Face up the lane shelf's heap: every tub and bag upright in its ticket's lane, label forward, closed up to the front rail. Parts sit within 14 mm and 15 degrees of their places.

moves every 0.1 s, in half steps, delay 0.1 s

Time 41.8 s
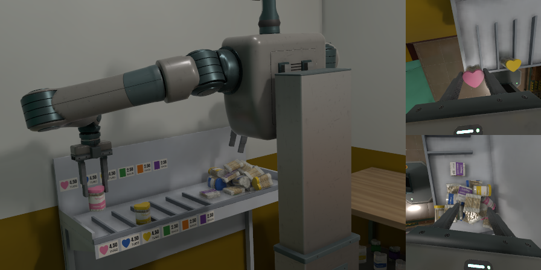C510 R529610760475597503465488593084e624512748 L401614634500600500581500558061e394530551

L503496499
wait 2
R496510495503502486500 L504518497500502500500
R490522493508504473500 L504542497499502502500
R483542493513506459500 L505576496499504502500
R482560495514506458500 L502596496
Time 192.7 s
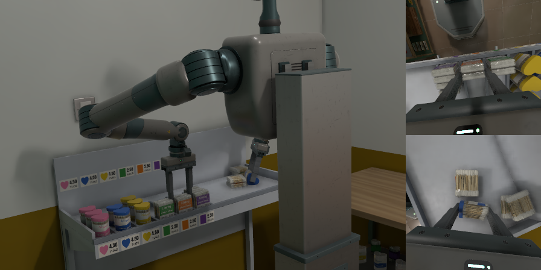C510 R544648769471596497492500600078e625528747 L469639679499600502419500442072e409550623

R499498497500500500497
R501496498 L499496497
R501494498 L499488497
R502488496 L499474497
R502474496 L501450498
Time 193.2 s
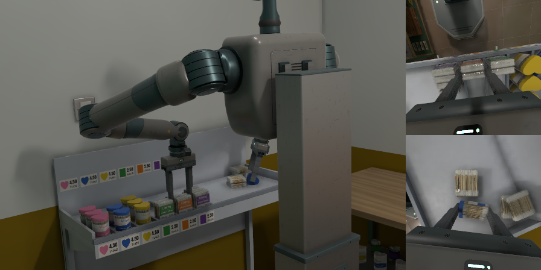C510 R544648769471596497492500600078e625528747 L469638679499600502419500442072e408550623

R503458495500502500500e509478500 L501428503502496496500
R494438490497506501500e511466501 L505412516506484489500
R481426481492512502500 L510410533511472481500e478460486
R452426458480522507500 L515416556515454467500
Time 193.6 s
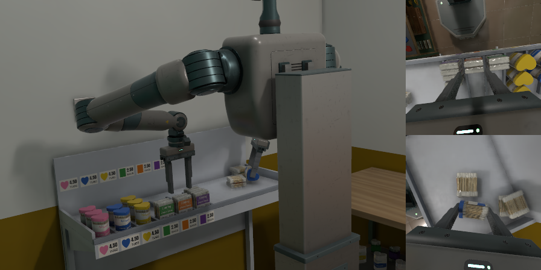C510 R544640768470595497494501600078e628523746 L470626682503600504423505437072e406544622

R422434437469536511500 L518426576517442457500
R395444420459546512500 L520434588517434448500
R379450409452552513500 L520436593515430442510
R372452405448554513500e440514515 L520436593511430438500
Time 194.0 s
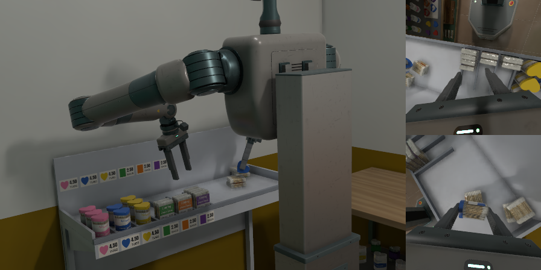C510 R530630757463592486516521597078e624522748 L473615695524595518452528416077e403544617

R369452402446554512500e435514515 L520434593508432436500
R369452402443554508500 L520434593502436433500
R369452402443552505500 L520436588500442434500
R370452404439550503500 L515442577498450442500
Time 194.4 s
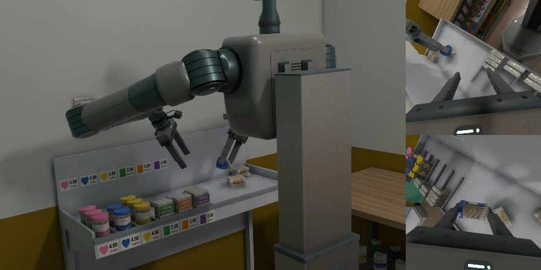C510 R509623742452583472541549577078e614524750 L476604710547582533498538408082e403549613

R375452407442546502500 L512454561498462453500
R394458419447538501500 L507470538500476470500
R416466436459530500500
R449478459475518500500 L503492504
